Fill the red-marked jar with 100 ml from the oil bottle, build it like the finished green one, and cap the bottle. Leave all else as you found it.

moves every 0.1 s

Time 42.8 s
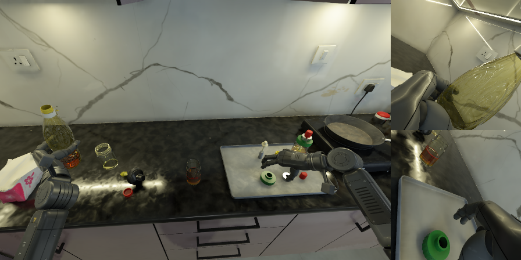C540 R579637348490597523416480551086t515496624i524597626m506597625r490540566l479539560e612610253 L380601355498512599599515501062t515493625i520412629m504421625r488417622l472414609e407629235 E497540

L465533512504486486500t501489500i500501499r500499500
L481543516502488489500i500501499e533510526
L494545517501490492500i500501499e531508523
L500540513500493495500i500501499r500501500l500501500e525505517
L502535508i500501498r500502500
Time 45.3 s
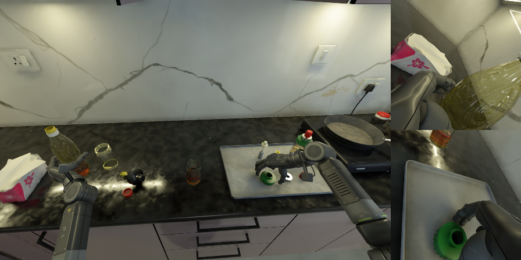C540 R577650351500600499415501553076t515501624i524592626m507592625r490540566l478539560e607610265 L370629361480511597598496521096t515512623i521394624m504394625r488393622l472395602e424634246 E497540

R500499499
hold
hold
hold
hold
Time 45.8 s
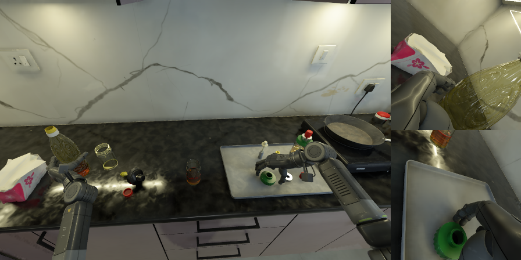C540 R577650351500600499415501553076t515501624i524592626m507592625r490540566l478539560e608610265 L370629361480511597598496521096t515512623i521394624m504394625r488393622l472395602e424634246 E497540

L500499499
hold
hold
hold
hold
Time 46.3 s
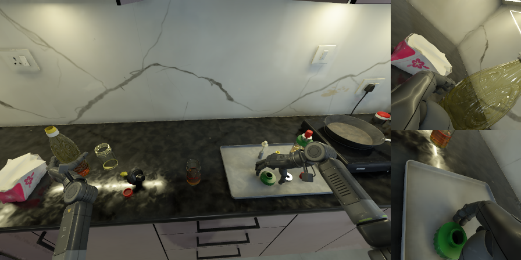C540 R577650351500600499415501553076t515501624i524592626m507592625r490540566l478539560e608610265 L370629361480511597598496521096t515512623i521394624m504394625r488393622l472395602e425634246 E497540

hold
hold
hold
hold
hold
